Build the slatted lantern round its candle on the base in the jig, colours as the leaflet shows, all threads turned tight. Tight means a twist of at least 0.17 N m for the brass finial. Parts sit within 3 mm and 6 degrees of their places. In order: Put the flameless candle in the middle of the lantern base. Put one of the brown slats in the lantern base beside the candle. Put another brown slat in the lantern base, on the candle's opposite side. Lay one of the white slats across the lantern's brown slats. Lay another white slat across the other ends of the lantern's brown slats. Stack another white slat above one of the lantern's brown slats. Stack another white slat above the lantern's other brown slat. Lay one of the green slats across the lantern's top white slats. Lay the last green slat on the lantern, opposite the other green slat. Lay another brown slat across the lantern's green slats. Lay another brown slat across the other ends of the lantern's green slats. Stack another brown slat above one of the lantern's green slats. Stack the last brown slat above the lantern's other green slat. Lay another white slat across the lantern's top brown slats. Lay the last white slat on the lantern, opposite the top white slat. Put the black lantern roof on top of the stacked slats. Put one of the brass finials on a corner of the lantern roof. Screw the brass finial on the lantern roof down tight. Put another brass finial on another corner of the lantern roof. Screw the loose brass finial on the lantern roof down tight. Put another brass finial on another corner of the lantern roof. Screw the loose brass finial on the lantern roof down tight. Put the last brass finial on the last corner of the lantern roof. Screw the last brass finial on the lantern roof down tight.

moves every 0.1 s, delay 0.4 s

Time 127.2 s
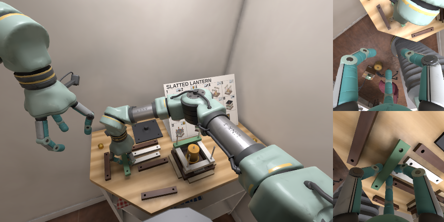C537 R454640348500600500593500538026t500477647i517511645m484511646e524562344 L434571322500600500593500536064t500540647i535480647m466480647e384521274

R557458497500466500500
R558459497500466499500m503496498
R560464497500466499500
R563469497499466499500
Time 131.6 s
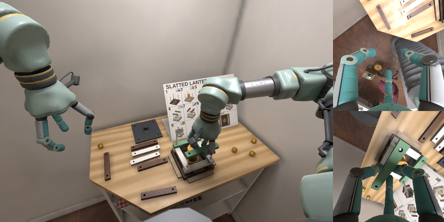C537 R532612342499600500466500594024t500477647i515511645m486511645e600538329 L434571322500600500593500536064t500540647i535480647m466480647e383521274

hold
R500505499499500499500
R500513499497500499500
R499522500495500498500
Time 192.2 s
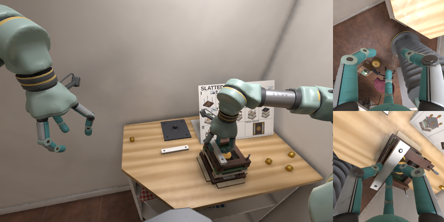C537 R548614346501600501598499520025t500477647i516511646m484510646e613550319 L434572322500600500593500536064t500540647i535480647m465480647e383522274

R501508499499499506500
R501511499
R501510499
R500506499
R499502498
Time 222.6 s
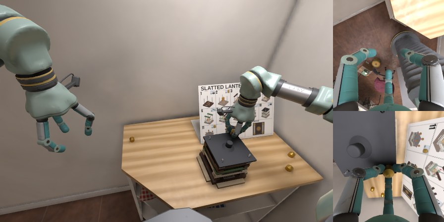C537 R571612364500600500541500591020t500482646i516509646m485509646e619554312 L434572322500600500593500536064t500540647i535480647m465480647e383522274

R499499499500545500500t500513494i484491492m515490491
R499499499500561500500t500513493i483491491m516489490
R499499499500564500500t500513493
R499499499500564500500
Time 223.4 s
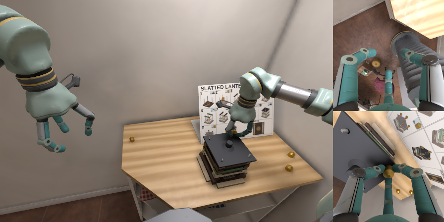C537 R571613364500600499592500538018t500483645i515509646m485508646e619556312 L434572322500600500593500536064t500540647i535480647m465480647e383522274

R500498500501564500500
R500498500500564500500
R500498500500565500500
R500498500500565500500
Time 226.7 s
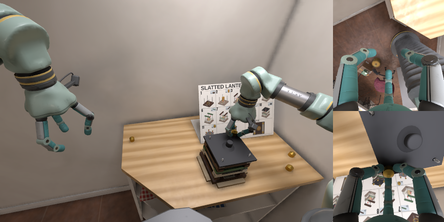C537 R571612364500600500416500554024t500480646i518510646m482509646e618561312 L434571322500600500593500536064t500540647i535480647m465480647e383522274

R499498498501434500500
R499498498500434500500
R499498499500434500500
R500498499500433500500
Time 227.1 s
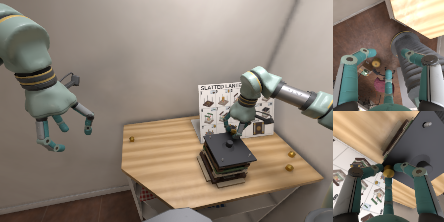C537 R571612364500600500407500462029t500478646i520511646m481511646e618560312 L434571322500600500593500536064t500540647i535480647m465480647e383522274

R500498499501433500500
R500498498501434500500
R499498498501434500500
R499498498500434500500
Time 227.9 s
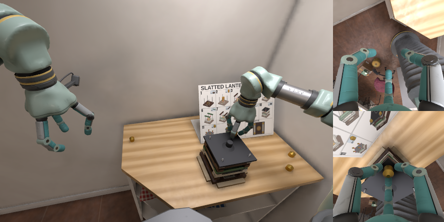C537 R571612364500600500549500413032t500476646i521512647m479512647e619558312 L434571322500600500593500536064t500540647i535480647m465480647e383522274

R499498498500434500500
R499498499500434500500
R499498499501433500500
R499498499501433500500
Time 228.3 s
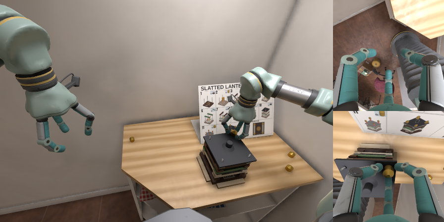C537 R571613364500600500596500470032t500476646i521512647m479512647e619556312 L434572322500600500593500536064t500540647i535480647m465480647e383522274

R500498498500434500500
R500498498500438500500
R500498499500457500500
R499498499
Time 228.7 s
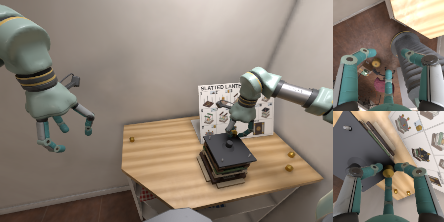C537 R571613364500600500579500561032t500476646i521512647m479512647e619555312 L434572322500600500593500536064t500540647i535480647m465480647e383522274

hold
hold
hold
Rt500505500i495497499m505497499
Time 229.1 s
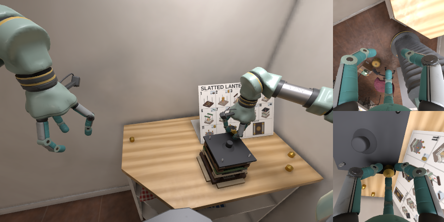C537 R571613364500600500520500598032t500476646i521512647m479512647e619554312 L434572322500600500593500536064t500540647i535480647m465480647e383522274

hold
Rt500505500i495497500m505497500
Rt500505500i496498500m504498500
Rt500501500i501500500m501499500
Rt500505497i493496496m507496496
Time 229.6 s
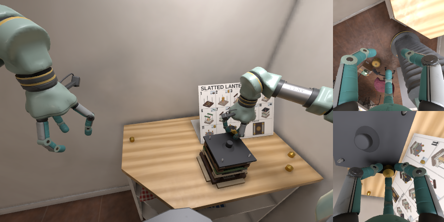C537 R571612364500600500511500599030t500477646i520512647m480512647e619554312 L434572322500600500593500536064t500540647i535480647m465480647e383522274

Rt500510494i486492492m514492492
Rt500513494i484490491m516491491
R500498498500512500500t500510496i488492494m512493494
R500498498500533500500
R500498498500552500500i488493494
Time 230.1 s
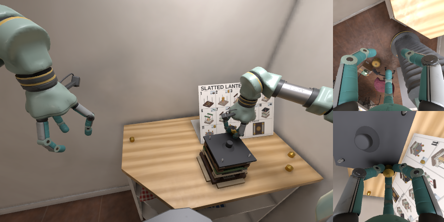C537 R571612364500600500511500599021t500482647i516510647m484509647e619554312 L434572322500600500593500536064t500540647i535480647m465480647e383522274

R499498499500560500500
R499498499500562500500
R499498499500563500500t500511495i485493492m512491493
R499498499500563500500i485492492m513490492
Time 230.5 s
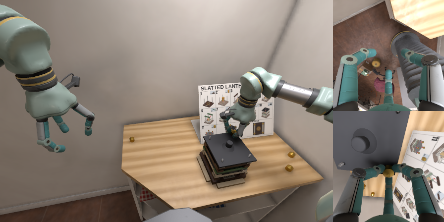C537 R571613364500600500527500596019t500483646i516509646m486509646e619555312 L434572322500600500593500536064t500540647i535480647m465480647e383522274

R499498499500563499500t500513493i483491490m515489490
R499498499500563500500t500512494i485492492m513490492e498500504
R499498499500563500500t500510495i487493493m511492493
R500498499500563500500t500511495i486492492m513490492
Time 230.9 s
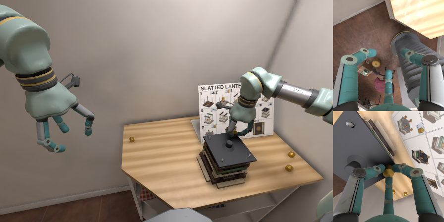C537 R571613364500600500587500549019t500483646i515509646m486509646e619556312 L434572322500600500593500536064t500540647i535480647m465480647e383522274

R500498498500563500500t500510495i488492493m512491493
R499498499500563500500t500511495i486491492m514490492
R499498499500563500500t500513494i484490491m516489491
R499498499500563500500t500512495i486492492m514490492
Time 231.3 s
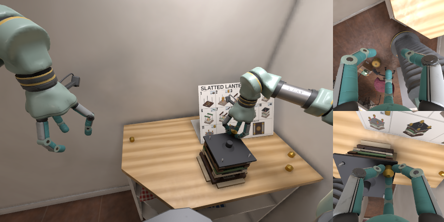C537 R571613364500600500598500481018t500483646i515509646m485509646e619556312 L434572322500600500593500536064t500540647i535480647m465480647e383522274

R500498499500563499500t500513494i484491491m515489491
R500498499500563499500i483490490m516488489
R500498499500563500500
R500498499501563500500
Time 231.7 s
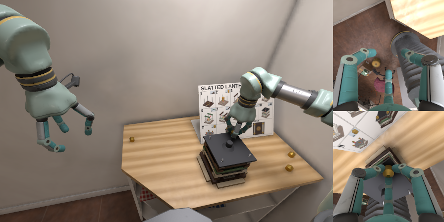C537 R571613364500600500545500411018t500483646i515509646m485509646e619557312 L434571322500600500593500536064t500540647i535480647m465480647e383522274

R500498499500563500500m516489490
R500498499500563500500
R500498499500563500500
R500498499500563500500
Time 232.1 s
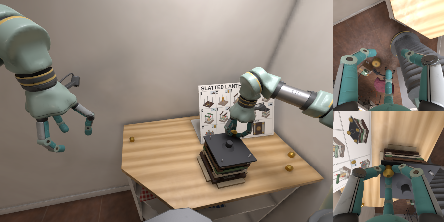C537 R571613364500600500467500406018t500483646i515509646m486509646e619559312 L434571322500600500593500536064t500540647i535480647m465480647e383522274

R500498499500563500500e498503502
R500498499500563500500
R500498498500563500500
R500498498500563500500
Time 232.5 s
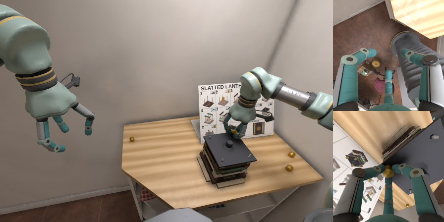C537 R571613364500600500409500459018t500483646i515509646m486509646e619561312 L434571322500600500593500536064t500540647i535480647m465480647e383522274

R500498498500563500500
R500498498500551500500t500514493m515488490
R500498498500530500500
hold
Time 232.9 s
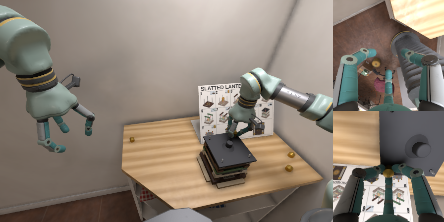C537 R571613364500600500407500537018t500483646i515509646m486509646e618562312 L434572322500600500593500536064t500540647i535480647m465480647e383522274

hold
hold
R499498498500494500500t500510495i487492493m511490493
R499498498500485500500t500503499i495497498m504497498
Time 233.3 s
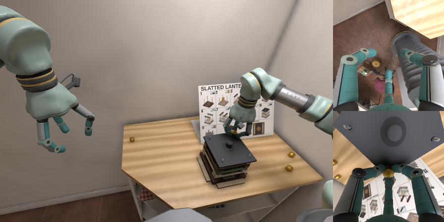C537 R571613364500600500449500586018t500483646i515509646m486509646e618564312 L434572322500600500593500536064t500540647i535480647m465480647e383522274

R499498498500466500500t500499500i501500500m500501500
R500498498500449500500t500498500i502501500m499502500
R500498499501438500500t500497500i503501500m498502500
R500499499501434500500t500497500i503501500m498502500
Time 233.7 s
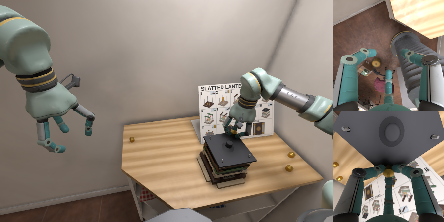C537 R571613364500600500449500586018t500483646i515509646m486509646e618564312 L434572322500600500593500536064t500540647i535480647m465480647e383522274

R499498499501433500500
R499498498500433499500t500498500i502501500m498501500
R499498499500434499500t500498500i502500500m498501500
R499499499500434500500i502500500
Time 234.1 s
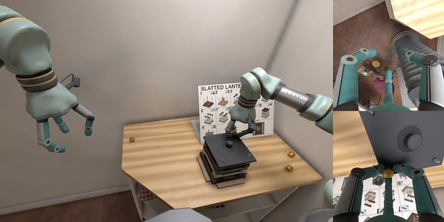C537 R571613364500600500411500545023t500480646i517511646m483510646e618563312 L434572322500600500593500536064t500540647i535480647m465480647e383522274

R500499499500434500500
R500498498500433500500m499500500
R500498498500433500500
R499498498500433500500
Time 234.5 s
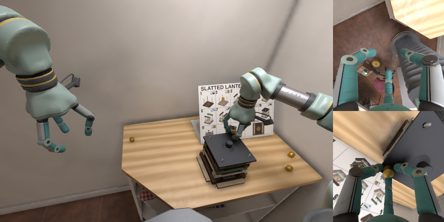C537 R571613364500600500407500462029t500477646i519512646m481511646e618561312 L434572322500600500593500536064t500540647i535480647m465480647e383522274

R499498499500434500500
R499498499501434500500
R500498499501434500500
R500498498500433500500
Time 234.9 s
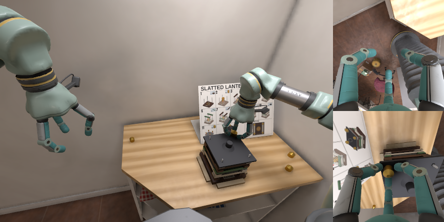C537 R571613364500600500468500405031t500477646i520512646m480512646e619560312 L434572322500600500593500536064t500540647i535480647m465480647e383522274

R499498498500433500500e499494503
R499498498500434500500
R499498499500434500500
R500498499500434500500
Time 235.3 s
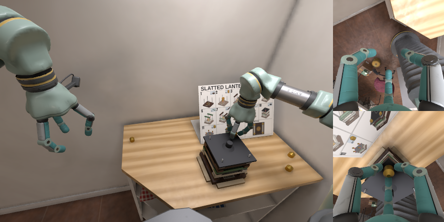C537 R571613364500600500540500408031t500477646i520512646m480512646e619558312 L434572322500600500593500536064t500540647i535480647m465480647e383522274

R500498499500433500500
R500498498500433500500
R499498498500433500500
R499499499500434500500
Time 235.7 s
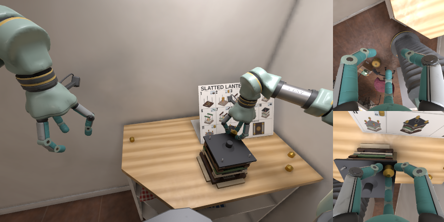C537 R571613364500600500595500470031t500477646i520512646m480512646e619556312 L434572322500600500593500536064t500540647i535480647m465480647e383522274

R499498499500434500500
R500499499500438500500
R499498499500457500500
hold
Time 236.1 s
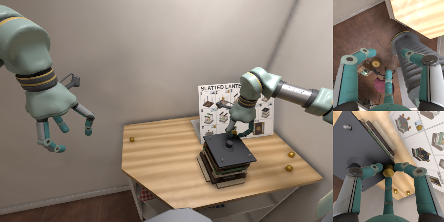C537 R571613364500600500585500552031t500477646i520512646m480512646e619555312 L434572322500600500593500536064t500540647i535480647m465480647e383522274

R499498498500495500500
hold
hold
Rt500504500i494497500m507496500
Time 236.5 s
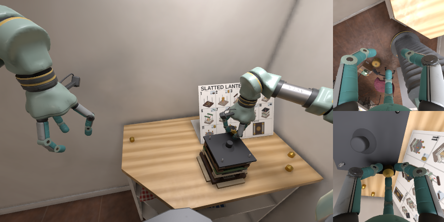C537 R571613364500600500520500598031t500477646i520512646m480512646e619555312 L434572322500600500593500536064t500540647i535480647m465480647e383522274

Ri492496500m508495500
Rt500504500i496498500m504498500
Rt500504500m500501500
Rt500504500i501501499m499501499
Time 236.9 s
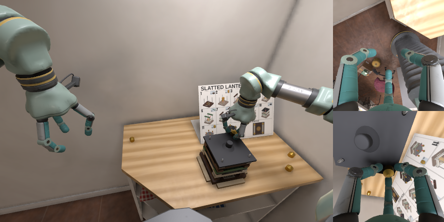C537 R571613364500600500511500599031t500477646i520512646m480512646e619554312 L434572322500600500593500536064t500540647i535480647m465480647e383522274

Rt500501499i496498498m505497498
Rt500506497i489493495m513492494
Rt500511494i482489491m519489490
R500498499500512500500t500514493i481489489m520488488
R499498498500533500500m519489489
R499498498500552500500i482491490
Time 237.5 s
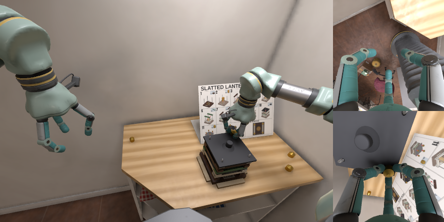C537 R571613364500600500511500599023t500482647i517510646m483510647e619554312 L434572322500600500593500536064t500540647i535480647m465480647e383522274

R499498498500560500500
R499498498500562500500
R499498498500563500500e499500503
R499498498500563500500
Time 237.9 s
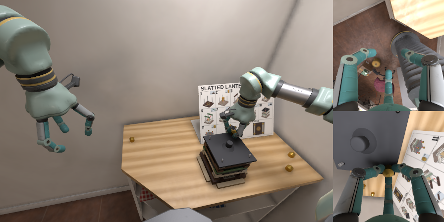C537 R571613364500600500527500596018t500482646i515508646m486509646e619555312 L434572322500600500593500536064t500540647i535480647m465480647e383522274

R499498499500563500500
R499498499500563500500
R499498499501563500500
R499498499501563500500
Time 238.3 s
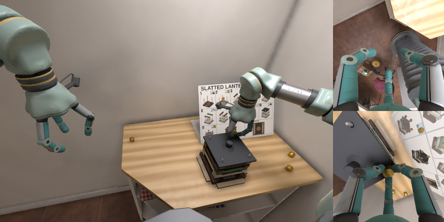C537 R571613364500600500587500549018t500483646i515508646m486509646e619556312 L434572322500600500593500536064t500540647i535480647m465480647e383522274

R499498499500563500500
R499498499500563500500m517488490
R499498499500563500500
R499498499500563500500
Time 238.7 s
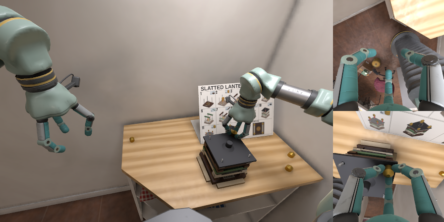C537 R571613364500600500596500471018t500483646i515508646m486509646e619557312 L434572322500600500593500536064t500540647i535480647m465480647e383522274

R499498499500563500500
R499498499500563500500
R500498499500563500500
R500498499500563500500
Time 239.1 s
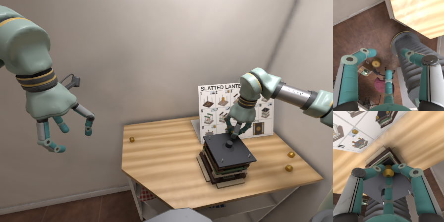C537 R571613364500600500545500411018t500483646i515508646m485509646e619558312 L434572322500600500593500536064t500540647i535480647m465480647e383522274

R500498499500563499500e498501503
R500498499500563499500
R500498499500563500500
R500498499500563500500
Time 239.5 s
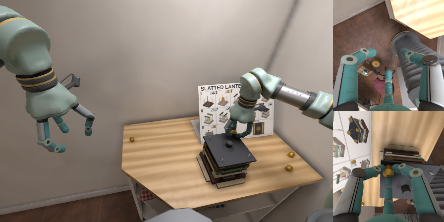C537 R571613364500600500467500406018t500483646i515508646m485509646e619560312 L434572322500600500593500536064t500540647i535480647m465480647e383522274

R500498499500563500500
R500498499500563499500
R500498498500563499500
R500498498500563500500
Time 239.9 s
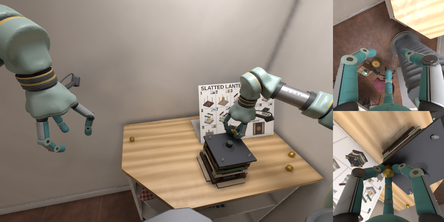C537 R571613364500600500409500459018t500483646i515508646m485509646e619560312 L434572322500600500593500536064t500540647i535480647m465480647e383522274

R500498498500563500500
R500498498500551500500
R500498498500530500500
hold
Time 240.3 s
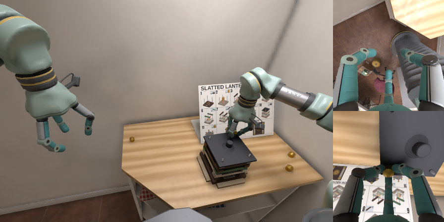C537 R571613364500600500404500528018t500483646i515508646m485509646e618562312 L434571322500600500593500536064t500540647i535480647m465480647e383522274

hold
hold
R499498498500494500500t500510495i486493493m513491493
R499498498500485500500t500503499i495497498m505497498
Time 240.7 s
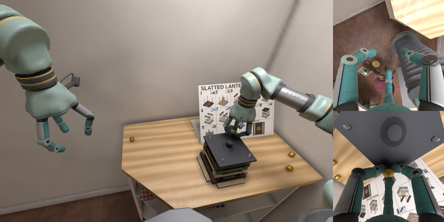C537 R571613364500600500449500586018t500483646i515508646m485509646e618563312 L434572322500600500593500536064t500540647i535480647m465480647e383522274

R500498498500466500500t500499500i501500500m500501500
R500498498500449499500t500498500i502500500m499502500
R500498499500438499500t500497500i503501500m498502500
R499498499500434500500t500497500i503500500m498502500
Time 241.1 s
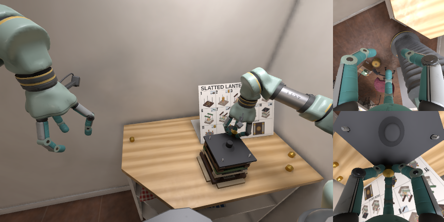C537 R571613364500600500449500586018t500483646i515509646m485508646e618563312 L434572322500600500593500536064t500540647i535480647m465480647e383522274

R500498499500433500500
R500499499500433500500i502501500m498501500
R499498499500434500500t500499500i502501500m498501500
R499498498500434500500t500498500m498501500
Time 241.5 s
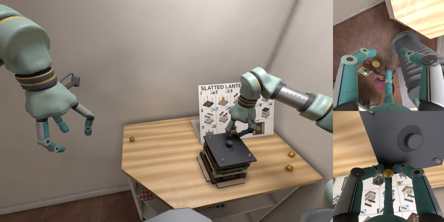C537 R571613364500600500411500545024t500480646i517510646m483510647e618562312 L434571322500600500593500536064t500540647i535480647m465480647e383522274

R499498498500434500500i501501500
R500498499500433500500i501501500
R499499499500433500500
R499498499501433500500
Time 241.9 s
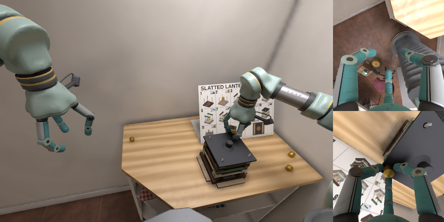C537 R571613364500600500407500462028t500478646i519511646m481511647e618561312 L434571322500600500593500536064t500540647i535480647m465480647e383522274

R499498498501434500500
R500498498500434500500
R500499499500434500500
R499498499500433500500e499493503
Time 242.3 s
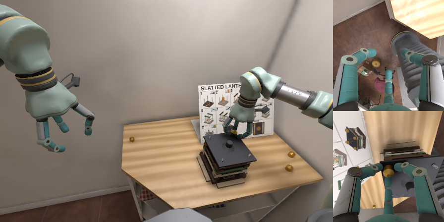C537 R571613364500600500467500405031t500476646i521512646m480512647e618559313 L434572322500600500593500536064t500540647i535480647m465480647e383522274

R499498499500433500500
R500498499500434500500
R500499499500434500500t500500501
R500498498500434500500
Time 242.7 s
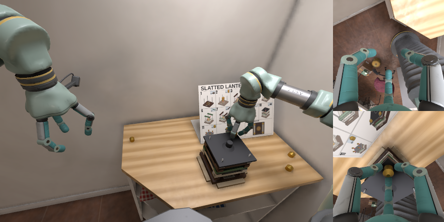C537 R571613364500600500550500413032t500476646i521512646m480512647e619558312 L434571322500600500593500536064t500540647i535480647m465480647e383522274

R499498498500433500500
R499498499500433500500
R499498499500433500500
R499498499500434500500
